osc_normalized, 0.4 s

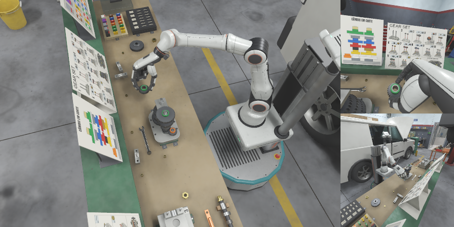R 678 -203 956, 16 44 -88, 95 -31 1, 28, tips 22 32 176, 22 100 178, 9 64 89, -14 60 80, -31 59 72. Base. Camera 790 641 2060, -15 -50 -85, -96 28 1

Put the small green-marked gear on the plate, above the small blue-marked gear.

[-0.149, 0.398, 0.411, 0.005, 0.008, -0.019, 0.80, 0.000, 0.000, 0.000, 0.000, 0.000, 0.000, 0.000, 0.000, 0.000, 0.003, 0.009, -0.004, 0.000, 0.000, 0.000, 0.000, 0.000, 0.000]
